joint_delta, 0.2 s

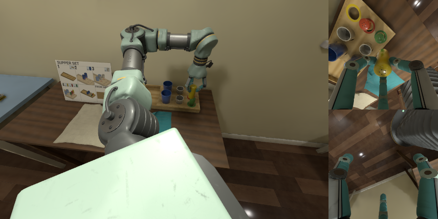R joints 96 49 -72 123 -125 135 116, 392 -223 278, 0 0 -100, 0 100 0, 142, tips 0 -82 147, 71 41 147, -71 41 147. L joints 117 76 -114 108 -119 109 -56, 408 449 202, 0 0 -100, 63 -78 -1, 31, tips 0 23 146, 21 -13 146, -19 -11 146. Torso joints 372. Base. Head 65 50. Camera 58 71 603, 27 59 -77, 91 -42 0

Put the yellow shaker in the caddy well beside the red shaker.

L498495498471502498474485t500481491i473514484m526514485 B500500500
